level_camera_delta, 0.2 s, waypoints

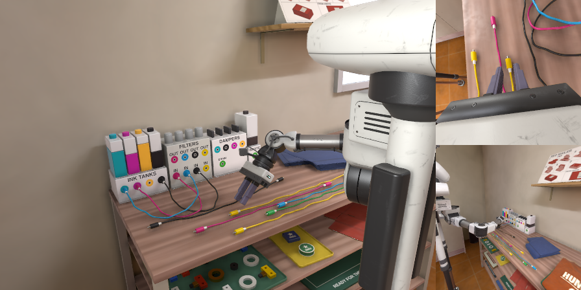R 49 482 908, -58 75 -33, -49 0 87, 23. Base. Camera 532, -2 31 95, 100 6 0

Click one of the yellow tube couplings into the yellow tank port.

R484520492500501500500 B500500500
